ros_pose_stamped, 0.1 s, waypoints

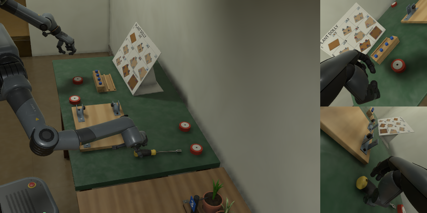R 546 -436 841, 33 -6 -94, 48 87 11, 49, tips 17 15 124, 27 80 125, 6 80 125, -13 40 66. L 495 373 945, 1 1 -100, -86 50 0, 8, tips 17 -29 107, 25 -64 109, 6 -44 75, -13 -40 67. Base. Camera -149 -1535 2022, 47 67 -58, 85 -52 9
right_pose: {position: {x: 0.5460, y: -0.4361, z: 0.8409}, orientation: {x: 0.254, y: 0.952, z: 0.014, w: 0.171}}
right_gripper: {position: 0.0490}
right_thumb: {thumb_x: 0.0173, thumb_y: 0.0147, thumb_z: 0.1240}
right_index: {index_x: 0.0266, index_y: 0.0799, index_z: 0.1250}
right_middle: {middle_x: 0.0056, middle_y: 0.0804, middle_z: 0.1247}
right_ring: {ring_x: -0.0131, ring_y: 0.0403, ring_z: 0.0664}
left_pose: {position: {x: 0.4954, y: 0.3728, z: 0.9453}, orientation: {x: -0.498, y: 0.867, z: 0.002, w: 0.005}}
left_gripper: {position: 0.0081}
left_thumb: {thumb_x: 0.0168, thumb_y: -0.0290, thumb_z: 0.1074}
left_index: {index_x: 0.0255, index_y: -0.0635, index_z: 0.1093}
left_middle: {middle_x: 0.0056, middle_y: -0.0437, middle_z: 0.0749}
left_ring: {ring_x: -0.0131, ring_y: -0.0402, ring_z: 0.0668}
base: {forward: 0.0000, left: 0.0000, turn_left: 0.000}

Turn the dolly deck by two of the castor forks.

right_pose: {position: {x: 0.5460, y: -0.4362, z: 0.8603}, orientation: {x: 0.254, y: 0.952, z: 0.013, w: 0.171}}
right_gripper: {position: 0.0488}
right_thumb: {thumb_x: 0.0170, thumb_y: 0.0139, thumb_z: 0.1240}
right_index: {index_x: 0.0267, index_y: 0.0798, index_z: 0.1250}
right_middle: {middle_x: 0.0056, middle_y: 0.0802, middle_z: 0.1246}
right_ring: {ring_x: -0.0133, ring_y: 0.0403, ring_z: 0.0666}
left_pose: {position: {x: 0.4952, y: 0.3731, z: 0.9454}, orientation: {x: -0.504, y: 0.864, z: -0.001, w: 0.005}}
left_gripper: {position: 0.0090}
left_thumb: {thumb_x: 0.0173, thumb_y: -0.0282, thumb_z: 0.1075}
left_index: {index_x: 0.0257, index_y: -0.0635, index_z: 0.1093}
left_middle: {middle_x: 0.0056, middle_y: -0.0437, middle_z: 0.0739}
left_ring: {ring_x: -0.0131, ring_y: -0.0402, ring_z: 0.0669}
base: {forward: 0.0000, left: 0.0000, turn_left: -0.001}
